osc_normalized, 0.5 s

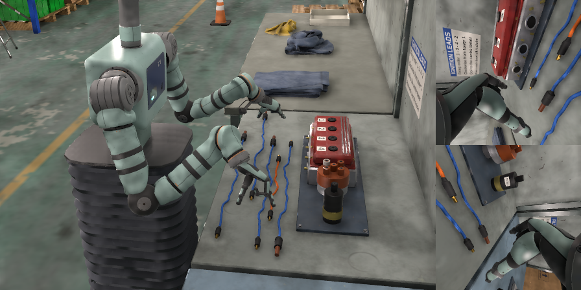R 428 -254 929, 1 -54 -84, 100 2 0, 60, tips 13 -11 103, 13 87 104, 5 37 63. L 416 350 932, -1 54 -84, -100 -2 0, 60, tips 13 11 103, 13 -87 104, 5 -37 62. Base. Camera 576 -1479 1729, -18 88 -45, 98 18 -4

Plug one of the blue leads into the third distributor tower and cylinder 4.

[0.001, 0.002, -0.104, 0.000, 0.000, 0.000, 0.01, 0.001, 0.094, 0.007, 0.001, -0.095, 0.004, 0.000, 0.000, 0.000, -0.001, -0.001, -0.107, 0.000, 0.000, 0.000, 0.01, 0.001, -0.094, 0.007, 0.001, 0.096, 0.008, 0.000, 0.000, 0.000, 0.000, 0.000, 0.000]
